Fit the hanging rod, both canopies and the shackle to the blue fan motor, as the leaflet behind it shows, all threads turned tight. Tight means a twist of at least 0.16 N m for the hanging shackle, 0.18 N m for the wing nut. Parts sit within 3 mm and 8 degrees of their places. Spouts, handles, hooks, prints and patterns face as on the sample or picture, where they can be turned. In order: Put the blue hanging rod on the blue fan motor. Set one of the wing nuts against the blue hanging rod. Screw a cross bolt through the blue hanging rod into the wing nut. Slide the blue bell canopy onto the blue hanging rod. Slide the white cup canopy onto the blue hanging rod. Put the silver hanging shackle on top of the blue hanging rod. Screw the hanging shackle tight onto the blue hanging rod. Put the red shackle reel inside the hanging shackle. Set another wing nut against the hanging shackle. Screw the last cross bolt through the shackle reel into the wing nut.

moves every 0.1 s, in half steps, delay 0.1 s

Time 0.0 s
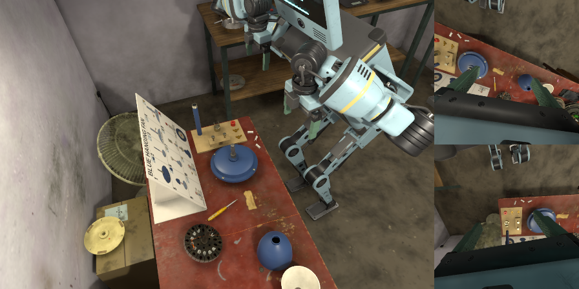C548 R520665499501600500542500409110e493636567 L544663409500600499543499410110e604644379

hold
R500496500e494508492 L500494500
R502484500e485518478 L502482500e503480503
R502468500e481516468 L502468500e507466504
R502454500500500502500e486504467 L501456502500500502500e505456505
R500446500e497482479 L500446502e500452506
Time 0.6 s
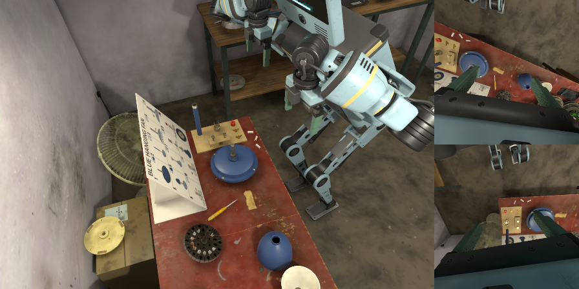C548 R520659500500600500542499409110e490638561 L544656410499600499543499410110e605637380

R500448500e504464491 L500448500e500452506
R500452500e508456502 L500452500e502454507
R500458500e507460504 L500458500e503458505
R500462500e505462503 L500462500e501462502
R500458500e505458503 L500458498e501458504
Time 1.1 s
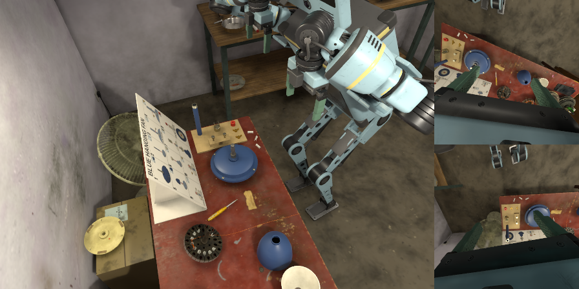C548 R520647500500600500542500409110e491630560 L544644410499600499543499410110e605627381

R500458500e507456504 L500458498e503456505
R500462500e505460503 L500462500e501460504
R499474498e503466505 L498474500e502464500
R497488497500500498500e501480504 L496490499500500498500e502476500
Le500494500
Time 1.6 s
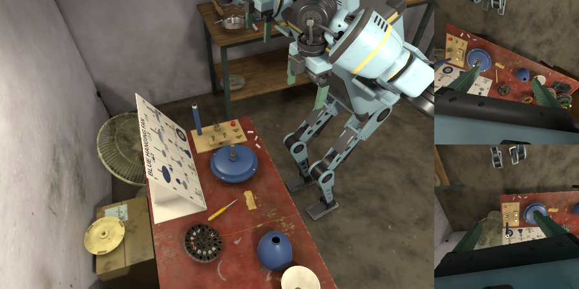C548 R520638499500600500542500409110e492619561 L544635409499600499543499410110e606617382

hold
hold
hold
L500498500
R500500500 B501498507
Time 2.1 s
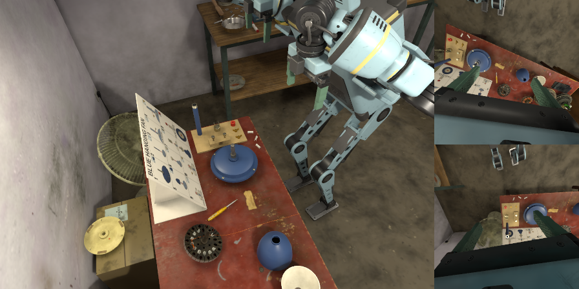C548 R520638499501600500542500409110e492619561 L544635409500600499543499410110e606616382

B504492523
B507487539
B508484546
B507486541
B505491525
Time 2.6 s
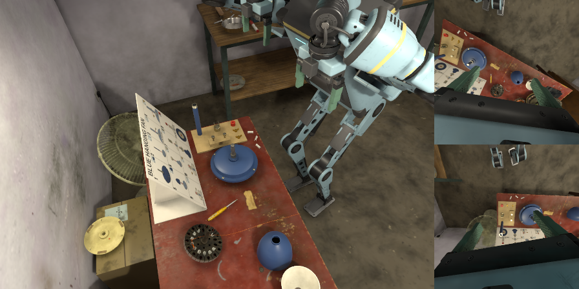C548 R518638493501600500552500414110e485619553 L552635406500600499553499415110e615616385

hold
hold
hold
hold
hold
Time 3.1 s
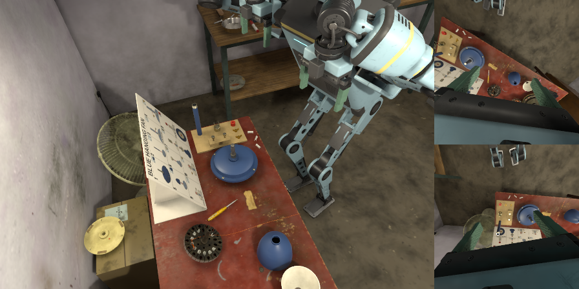C548 R518638491501600500554500416110e481619549 L554635406500600499555499416110e618616387

hold
hold
hold
R491506502500510500460e500492516 L496512507500512500460
R479516503500524500460e502482533 L492526516500526500460
R462526505500544500460e505472553 L484546529500546500460
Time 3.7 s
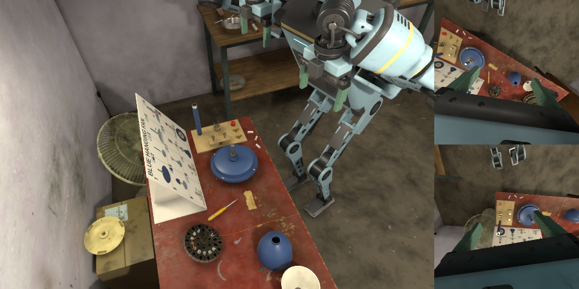C548 R516639491501600500549500413101e481617553 L553637407500600499550499413099e618617387

R447536505500562500460e506470564 L479564540500566500460
R433544505500580500466e500488558 L474580551500584500460
R422552507498590500500e492508547 L469592558500596500467
R417556508498594500500e490518541 L468598560500600500500
R417556508500594500500e489520534 L468598560500600500500
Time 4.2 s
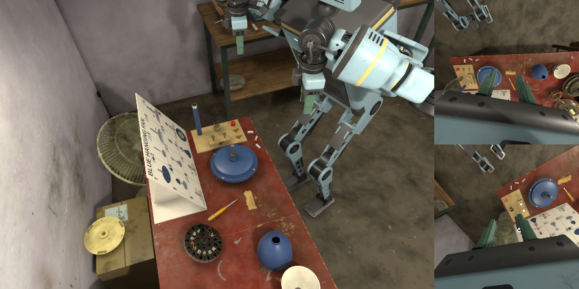C548 R502649493501600500493500400045e481615564 L547654418500600499490499401035e612623384

R423556503500594500500e490522524 L468596562500600500500
R426560499500596502500e491520518 L466596561500600500500
R427568494500596502500e490522506 L461596562500598498500
R431570486500596500500e489526495 L454590565502596500500
R435574481500594500500e487532486 L446588565502592500500
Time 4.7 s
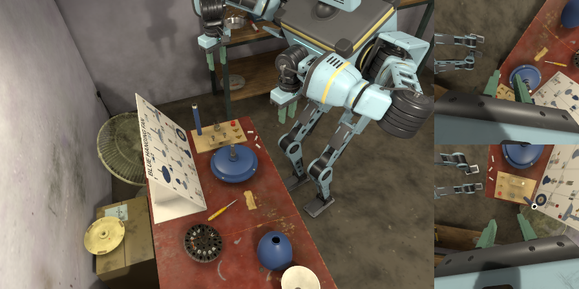C548 R479667493501600500413501450045e478622569 L537683436500600499410500456030e591637386

R438578478500596500500 L440586565500588500500
R440578476500596502500 L435582566500586500500
R441578479500592502500 L435582566500586500500e422542548
R447568480500584502500 L434582565500586502500e423540557
R455556482500572500500 L434580565500584502500e429542560
